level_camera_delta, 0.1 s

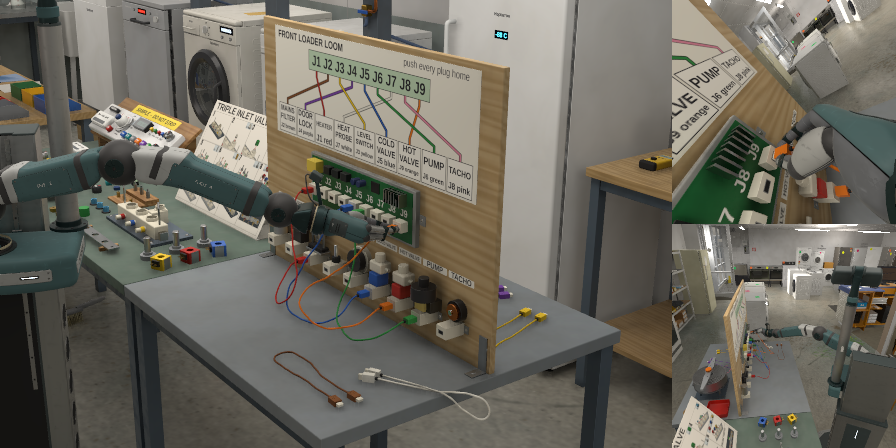R 110 735 2085, 83 17 53, 50 19 -84, 0, tips 9 41 121, 16 65 127, 7 45 63. Base. Camera 995, 0 33 94, 100 1 0

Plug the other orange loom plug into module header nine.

R509501511500499500500t513539474i512444463m500500500 B500500500
